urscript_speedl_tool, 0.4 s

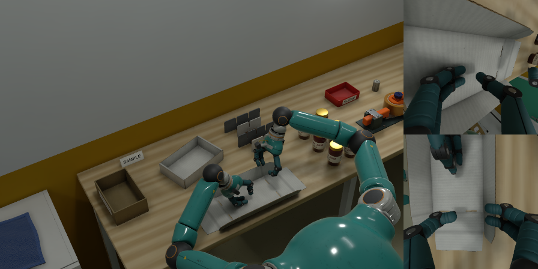R 161 1373 1365, -26 94 -20, -50 5 87, 45, tips 0 -31 129, 12 30 131, -12 31 131. L 84 1418 1276, 51 81 28, 71 -58 40, 18, tips 0 18 146, 12 -17 147, -12 -17 147. Camera 1444, -4 65 76, 100 6 0

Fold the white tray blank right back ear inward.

speedl(in_tool([-0.094, 0.096, -0.016, -0.10, 0.57, -0.03]), a=5) # right
rq_move(165) # right
set_thumb([0.000, 0.000, 0.000]) # right
set_index([0.000, 0.000, 0.000]) # right
set_middle([0.000, 0.000, 0.000]) # right
speedl(in_tool([0.000, 0.000, 0.000, 0.00, 0.00, 0.00]), a=5) # left
rq_move(167) # left
set_thumb([0.000, 0.000, 0.000]) # left
set_index([0.000, 0.000, 0.000]) # left
set_middle([0.000, 0.000, 0.000]) # left
